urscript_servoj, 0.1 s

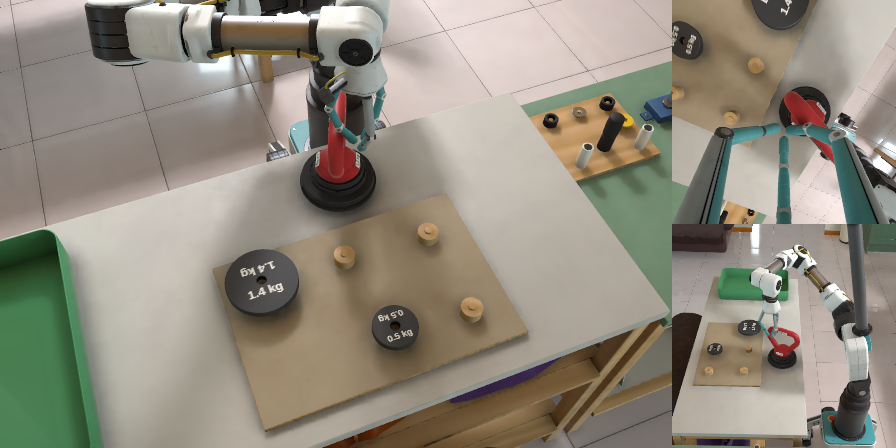R joints 140 46 -104 111 -62 94 66, 460 -129 194, 0 0 -100, -100 6 0, 10, tips 0 -13 200, 6 6 199, -12 6 200. Torso joints 176. Base. Camera 1212 -444 1112, -53 19 -82, 35 94 -1
servoj([2.4488, 0.8025, -1.8086, 1.9310, -1.0846, 1.6432, 1.1525])
rq_move(240)
set_thumb([0.000, -0.013, 0.200])
set_index([0.006, 0.006, 0.199])
set_middle([-0.012, 0.006, 0.200])
set_torso([0.176])
set_base([0.000, 0.000, 0.0000])

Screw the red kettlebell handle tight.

servoj([2.4604, 0.8474, -1.8285, 1.9344, -1.0927, 1.6533, 1.2416])
rq_move(232)
set_thumb([0.000, -0.013, 0.199])
set_index([0.016, 0.007, 0.201])
set_middle([-0.012, 0.007, 0.200])
set_base([0.000, 0.000, -0.0002])
